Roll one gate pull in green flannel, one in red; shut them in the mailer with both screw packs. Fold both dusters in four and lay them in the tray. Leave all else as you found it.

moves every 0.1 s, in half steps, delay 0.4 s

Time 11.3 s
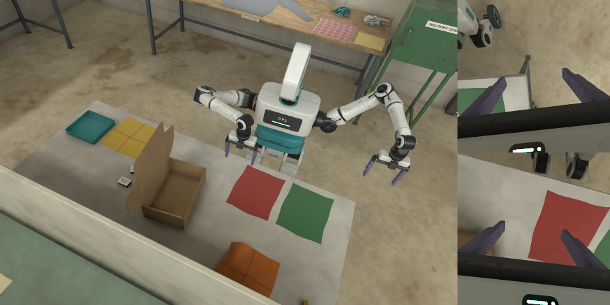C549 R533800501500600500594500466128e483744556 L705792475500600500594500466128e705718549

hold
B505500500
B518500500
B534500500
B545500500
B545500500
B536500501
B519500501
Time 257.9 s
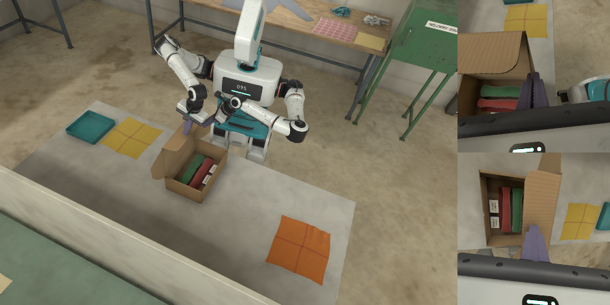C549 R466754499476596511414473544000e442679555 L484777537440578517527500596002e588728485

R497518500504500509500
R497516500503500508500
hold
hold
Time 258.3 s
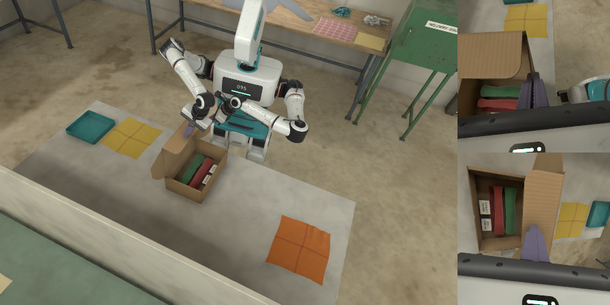C549 R466758499465592516418462543000e449679550 L484777537440578517527500596002e588728485

R500504500500500500500
hold
R499502498
R497494500498500494500
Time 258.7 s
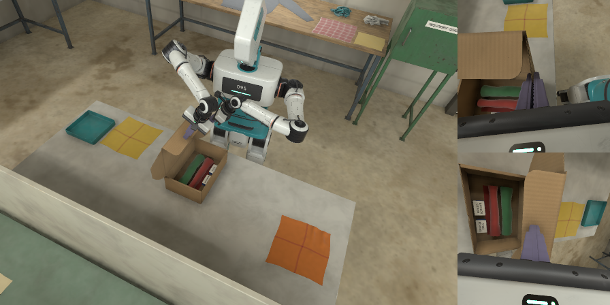C549 R466760499461590518420457542000e452680547 L484777537440578517527500596002e588727486

R496484501494500489500
R492470503492500483500
R491460502492500479500
R491450492489500476500 L503500500
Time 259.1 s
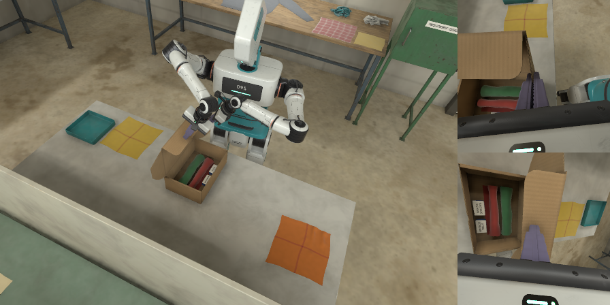C549 R466760499462591518420458542000e451680548 L484776537440578517527500596002e588727486

R490446477489500476500e469496531
R487450460489500476500e481504514
R481460444489498478500
R469472443492496483500
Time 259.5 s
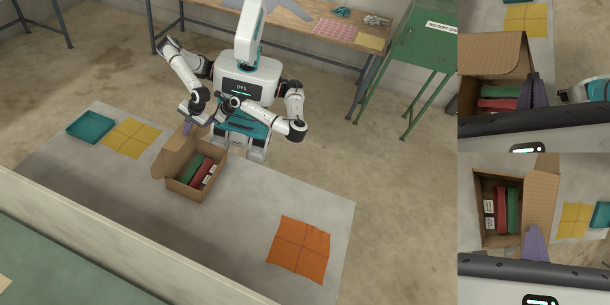C549 R465751498476597511414474545000e443679555 L484776537440578517527500596002e588727486

R456480445495494486500
R449488449493494488500
R443494451493494490500
R438500454490496497500
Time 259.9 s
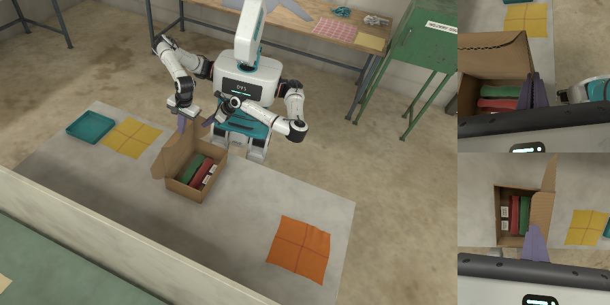C549 R461743489491600504411490545000e440680556 L484776537440578517527500596002e588727486

R433508458487498502500
R428516462485500506500
R425524464483500508500
R432530466482500509500
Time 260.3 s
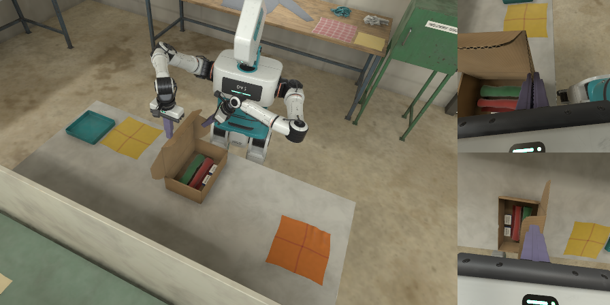C549 R448741477500600499409500541000e438687551 L484776537440578517528500596002e588727486

R443534468483500508500
R465538467488500507500
R481544469e499514488
R491556472497500502500
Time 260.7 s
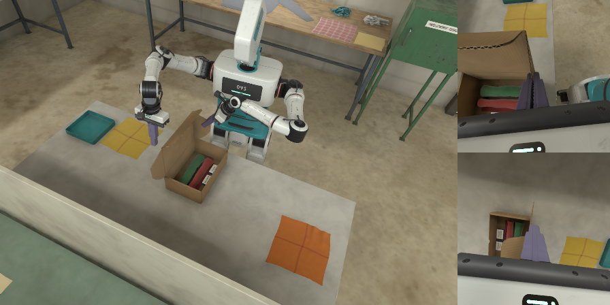C549 R432746469495599487409501541000e433691551 L484776537440578517528500596002e588727486

R492562473
R494568479e493540480
R497566482e490542483
R499556488
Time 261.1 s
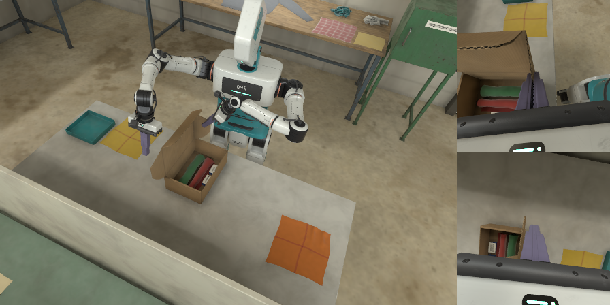C549 R427754463492598482409500541000e431694550 L484776537440578517528500596002e588727486

R500538493
R500520497
hold
hold
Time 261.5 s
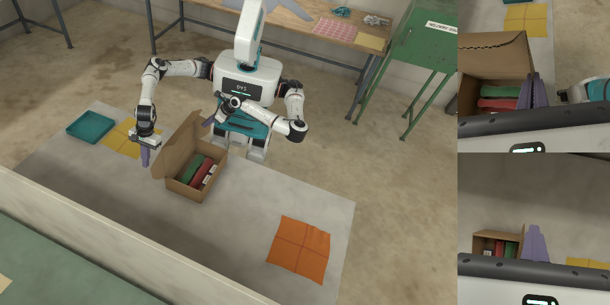C549 R426768458492598481408500540000e430702546 L484776537440578517528500596002e588727486

hold
R509500498
R518500497
R521500494502500499500
R521498492
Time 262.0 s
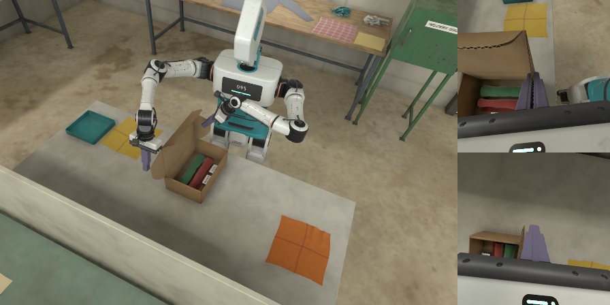C549 R426772457492598481408500540000e430704545 L484776537440578517528500596002e588727486

R521500492504498499500
R523500490508496497500
R527500492508496497500
R530500493508496497500
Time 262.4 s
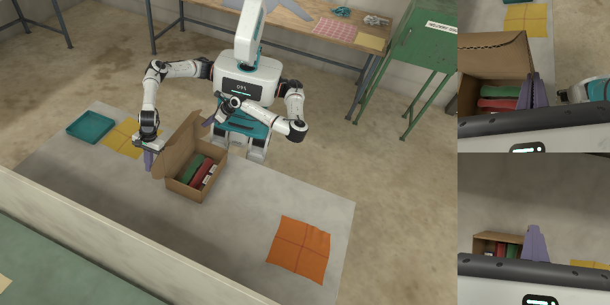C549 R430772456492598482409500540000e432704544 L484776537440578517528500596002e588727486

R532502496508496497500
R534502499509496496500
R532502503510498497500
R531500504509496498500
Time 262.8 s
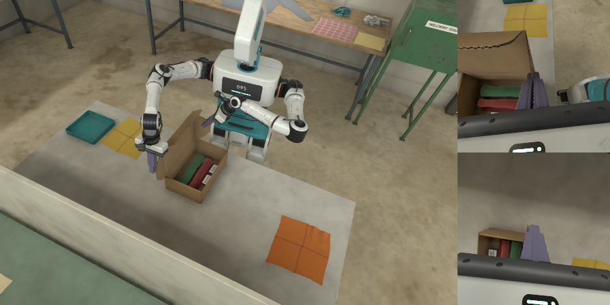C549 R434772455494599486408500538000e435705540 L484776537440578517528500596002e588727486

R530500507508496497500
R527500509509496496500
R523502510508498497500
R520502507506498498500
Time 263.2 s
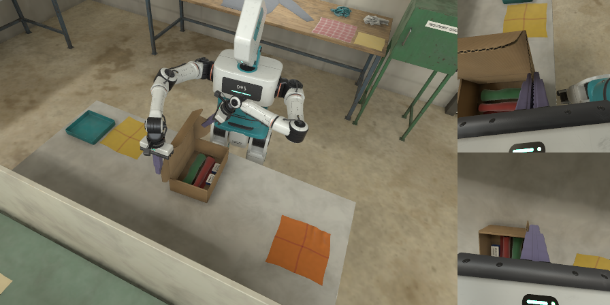C549 R442772455497600494406500535000e443708534 L484776537440578517528500596002e588727486

R512500506503498498500
hold
hold
hold
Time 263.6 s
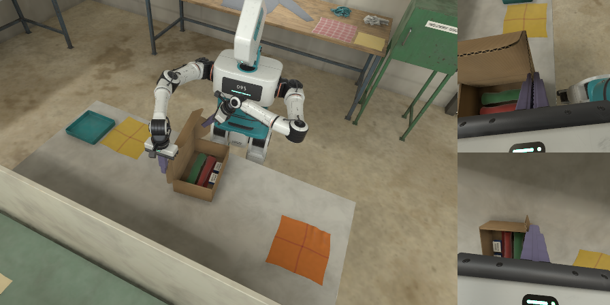C549 R447773457500600499406500533000e446709532 L484776537440578517528500596002e588727486

hold
hold
hold
hold
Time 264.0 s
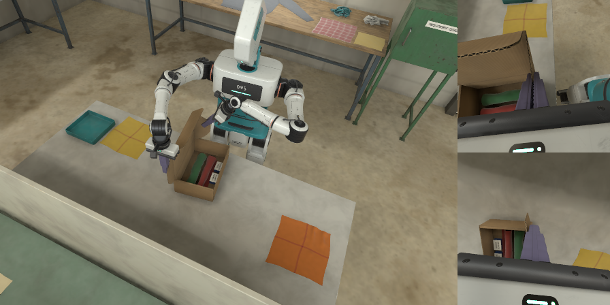C549 R448773457501600500406501533000e446709532 L484776537440578517528500596002e588727486

hold
hold
hold
hold
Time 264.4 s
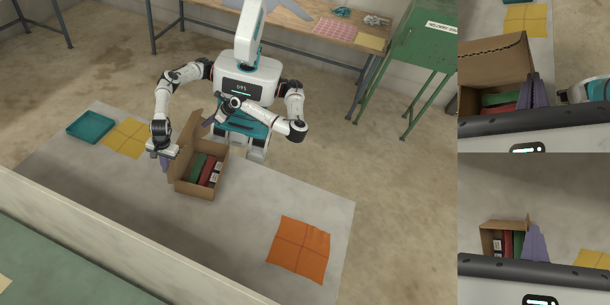C549 R448773457501600500406501533000e446709532 L484776537440578517528500596002e588727486

hold
hold
hold
hold
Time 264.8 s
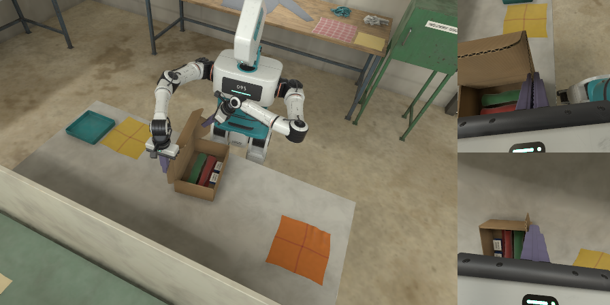C549 R448773457501600500406501533000e446709532 L484776537440578517528500596002e588727486

hold
hold
hold
hold
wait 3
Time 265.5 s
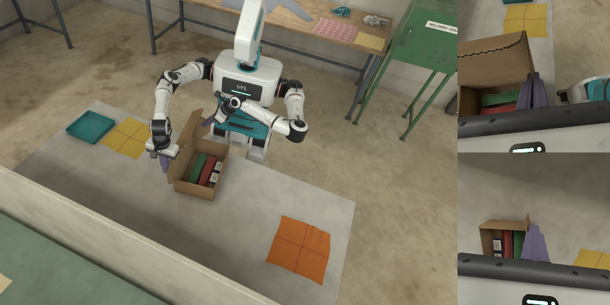C549 R448773457501600500406501533000e446709532 L484776537440578517528500596002e588727486

hold
hold
hold
hold
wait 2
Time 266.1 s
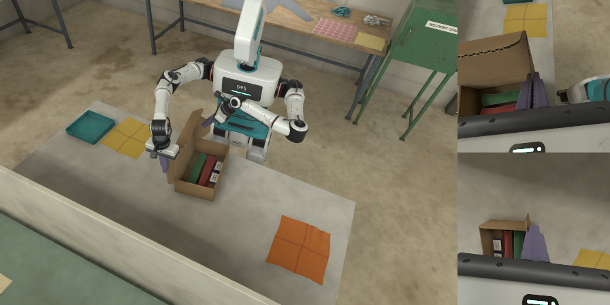C549 R448773457501600500406501533000e446709532 L484776537440578517528500596002e588727486

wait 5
R494494502
R488488504
R485476504
R485468504
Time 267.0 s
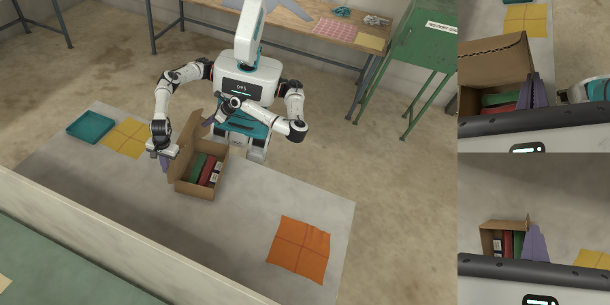C549 R448773457501600500406501533000e446709532 L484776537440578517528500596002e588727486

R488458501
R493454498
R499470498
hold
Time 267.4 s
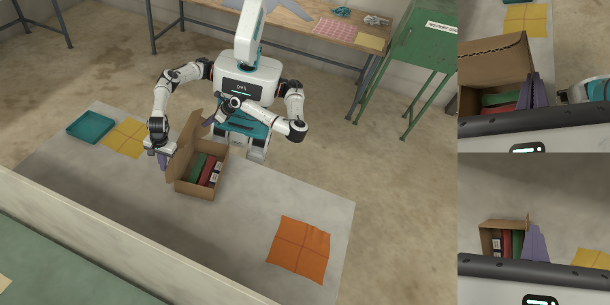C549 R445768458501600500406501533000e446707533 L484776537440578517528500596002e588727486

R498500501
hold
R502500499500498500536
R507498492498494501500
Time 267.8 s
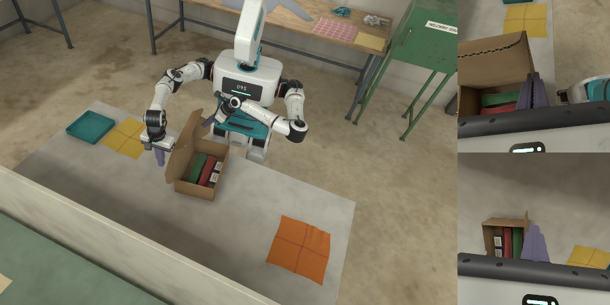C549 R444762457501600500406501533000e449706532 L484776537440578517528500596002e588727486

R515496486497490502500
R517496482496488501500
R517496482496486501500
R517496482496486501500
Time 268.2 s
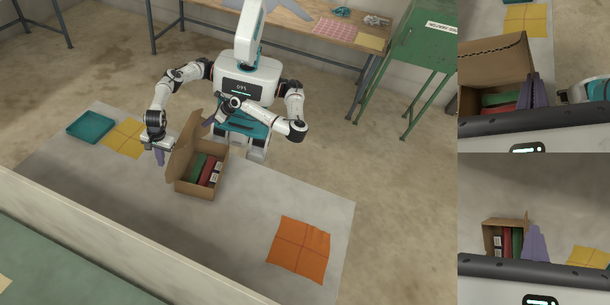C549 R444762457501600500405501532000e449706531 L484776537440578517528500596002e588727486

R516498485496486501500
R510510490
R502522496
R500538500
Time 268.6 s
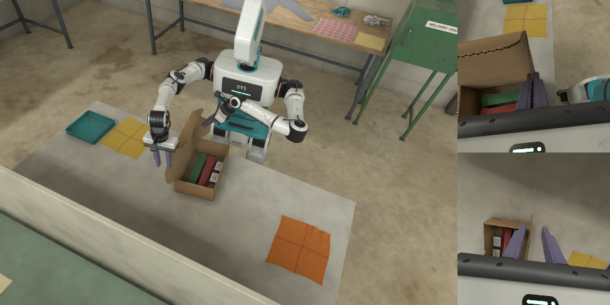C549 R448761453500600496402501521036e454707529 L484776537440578517528500596002e588727486

R498546501
R500542500
R502530499
R502516499
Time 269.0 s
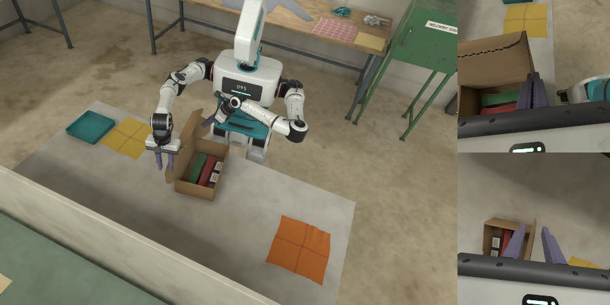C549 R449765452500600495402501518036e452708529 L484776537440578517528500596002e588727486

R500506500
hold
hold
R500498500500500500464
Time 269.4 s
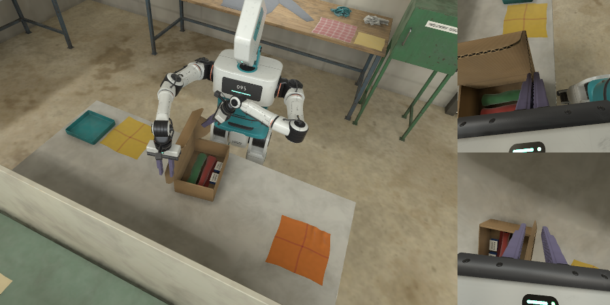C549 R449772452500600495402501518036e449710530 L484776537440578517528500596002e588727486

hold
hold
hold
hold
hold
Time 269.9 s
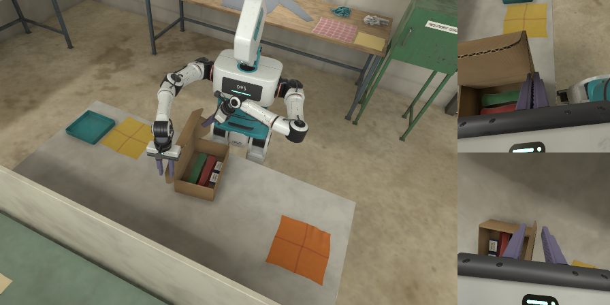C549 R449772452500600495402501518034e449710530 L484776537440578517528500596002e588727486

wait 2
R501500502500494500500
R503500500500490500500 L502500499499502498500
R506500501500484500500 L500500497499504498500
R507500502500478500500 L500500497500504500500
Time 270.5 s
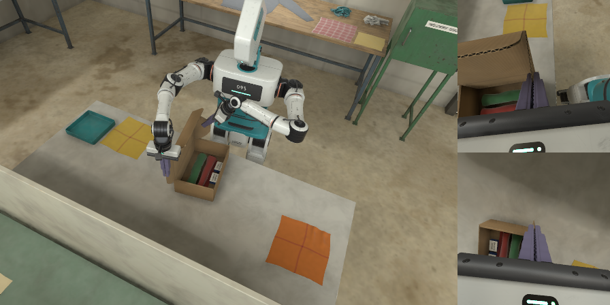C549 R449772452500600495402501518002e449710530 L484776537440578517528500596002e588727486

R507500502501474502500 L500500497500504500500
R507500502503472500500 L500500497498504501500
R506500505503470500500 L499500496498504501500
R506500508503470500500 L499500496500506500500
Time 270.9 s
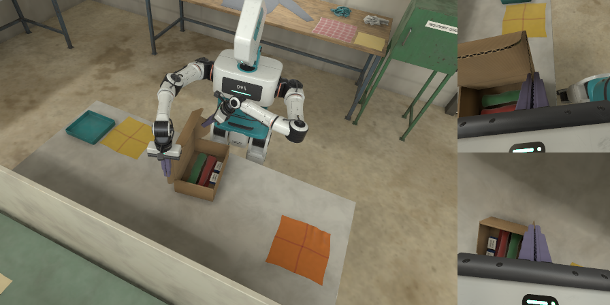C549 R450772452501600495400501510002e449710530 L484776537441579518530500596002e588727486

R506500508503470500500 L499500496499506498500
R507500510503470500500 L500500497498504501500
R506500511504470502500 L500500497498504501500
R507500512504470502500 L500500497500506500500
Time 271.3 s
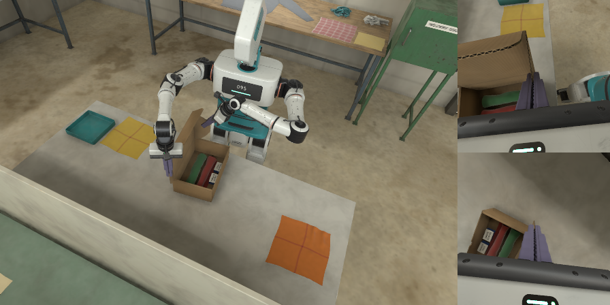C549 R452772452501600495400501490002e449710530 L484776537441578520533500594002e589728485

R507500512504472502500e503492500 L498500497499506498500
R505500514504472502500 L499500498500504500500
R504502515504470502500 L500500497498504501500
R505500516504470502500 L500500497498506501500
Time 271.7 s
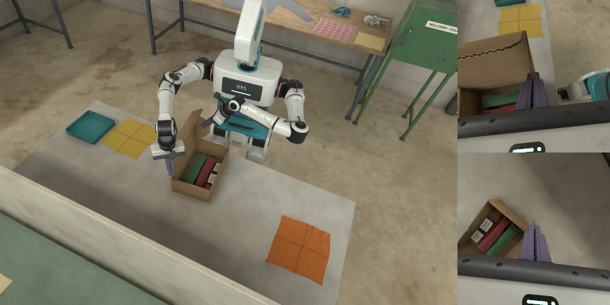C549 R454772454502600496405501470002e447710531 L484776536442578523537500593002e589729485

R505500516504470502500 L498500497499506498500
R503500518505470504500 L498500497499506498500
R502500519505472504500 L500500497
R502502519505472504500 L500500497498504501500
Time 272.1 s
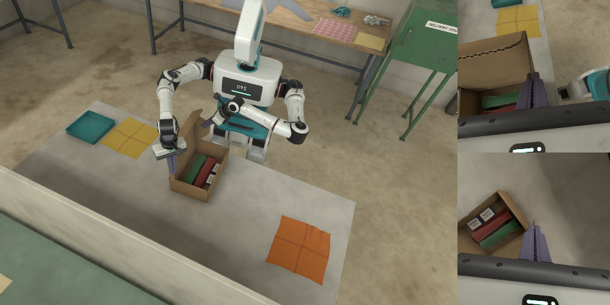C549 R456772456502600497413501452002e446708532 L484776536443578525540500592002e589730485

R500502520505470504500 L499500496498506501500
R500500520505470504500 L499498496499506498500
R500500520502472503500 L499498498499504498500
R498500521504472505500 L499500498498504501500
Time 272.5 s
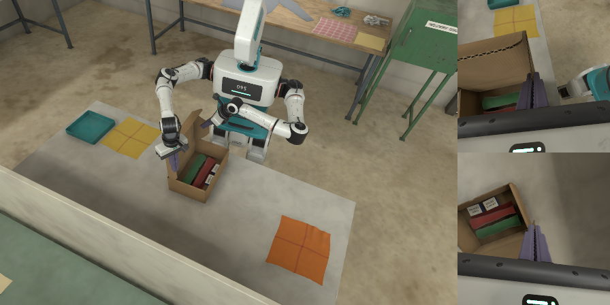C549 R458772459502600498424500435002e443707534 L484776535444578527544500590002e589730485

R500502520504472505500 L499500498498506501500
R499502518502476503500 L500500497
R495500514502480503500 L500500497499504498500
R496500511502486503500
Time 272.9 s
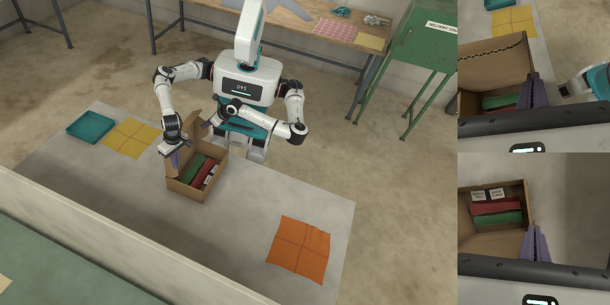C549 R458772464501600499441500419002e439705537 L483776535445578529548500588002e589731485

R495500506502492503500
hold
L500500500
hold
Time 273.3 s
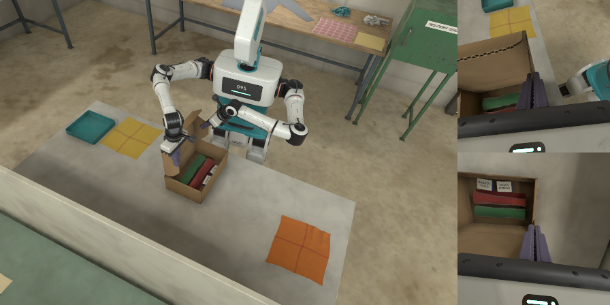C549 R459772467501600500453500412002e437705539 L483776534446579531550500586002e589732485

hold
hold
hold
hold
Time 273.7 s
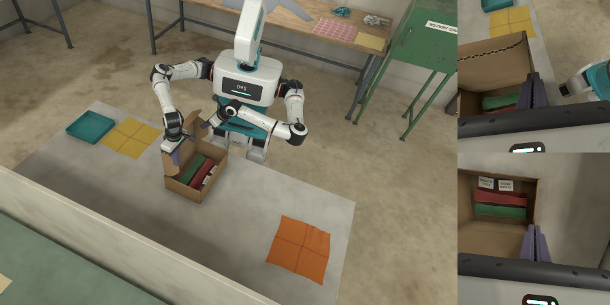C549 R458772467501600500454500411002e436705539 L483776534446579531550500587002e588732485

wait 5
R497502500502498503540
R497502500502498503540
R497502500502498503540
R497502500502498503540
R500500500501500502531
hold
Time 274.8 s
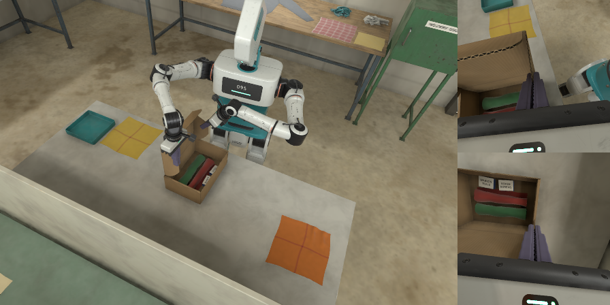C549 R458772467501600500454500411002e436705539 L483776534446579531550500587002e589732485

L500500500
hold
hold
R503498498502506499500
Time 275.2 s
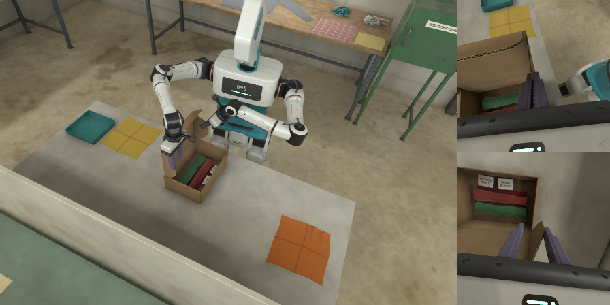C549 R458772467500600501454500411046e437705539 L483776534447579531550500587002e588732485

R508496494500514497500
R510496497500524497500
R512498499503530498500 L500500500498502501500
R509498498504534499500
R507500500504534499500e516494491
R507500500504534499500
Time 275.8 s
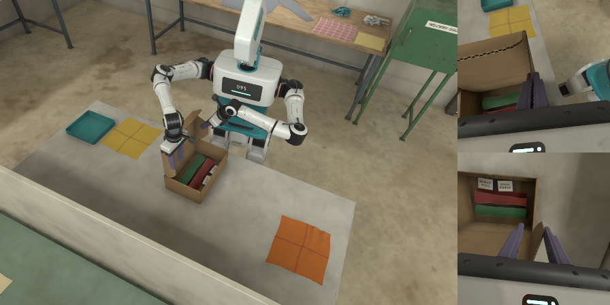C549 R459772466500600501449501414045e438705538 L483776534447579531550500587002e588732485

R507498500503534500500 L499500498500502500500
R504500499503534500500
R504500499506534501500
R504500499506536501500
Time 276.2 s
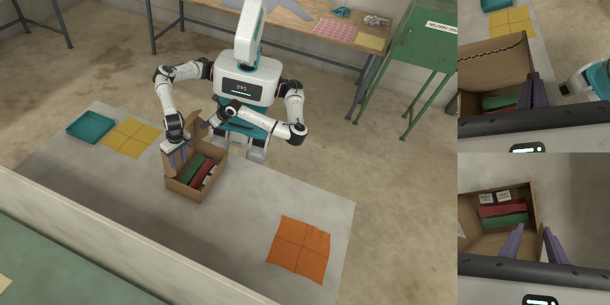C549 R461771466502600503430504429046e441705537 L483776534447579531551500586002e588732485

R504500499506536501500
R503500500506534501500 L500500500498502501500
R503500500506534501500
R500500500504534502500
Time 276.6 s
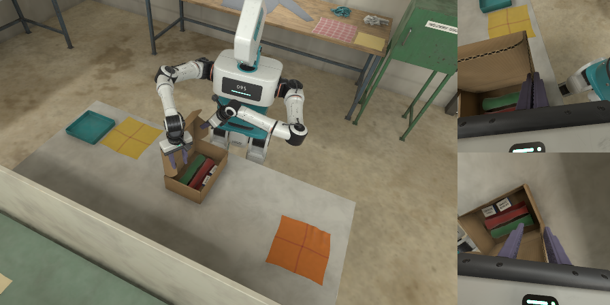C549 R462771466503600507412506453046e444705535 L483776534447579532552500586002e588732485

R500500500504534502500 L497500500
R501502502506534501500
R500502500506534501500
R500502500505534504500 L499500498500502500500
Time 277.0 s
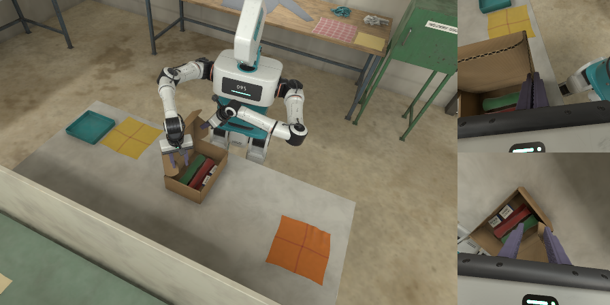C549 R463771465504599509403506478045e446705533 L483776534447579532552500585002e588732485

R498502501505534504500
R498502501506532501500
R498502501504528502500
R498502501504520502500
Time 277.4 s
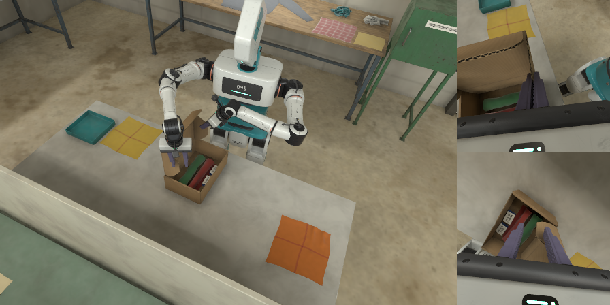C549 R463771465506599512400505504045e448706532 L483776534448579532553500585002e588732485

R498500501503514500500 L502500499500500503500
R504504499503508500500 L505502496502500506500
R512508496 L511506494504500512500
R521512492500500500500 L515510494508500517500
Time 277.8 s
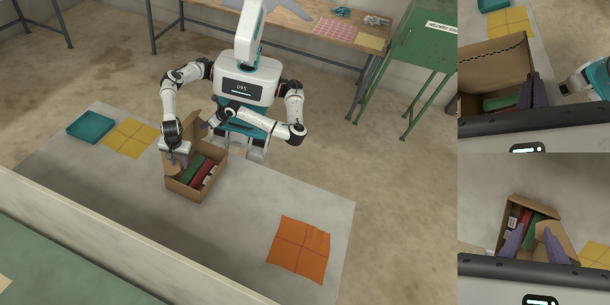C549 R462772465507599513403503525045e449707531 L483776534448579533553500585002e588732485

R524514489 L518512491508500521500
R524518489 L520514490510500523500
R526522488 L520516490511500524500
R526524488 L518518491512500526500
